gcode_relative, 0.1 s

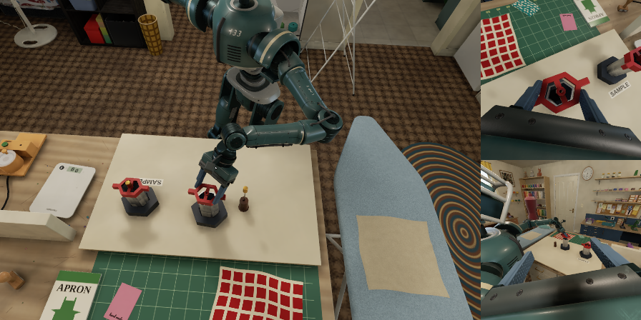R 289 -261 515, 27 96 -12, 94 -24 24, 110. L 535 415 208, 57 6 -82, 11 -99 0, 71. Base. Camera 716 764 980, -37 -40 -84, -76 65 2

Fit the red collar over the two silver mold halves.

T2 G91 G1 X0.6 Y0.0 Z-0.3 A0.0 B0.0 C0.0 S61.9
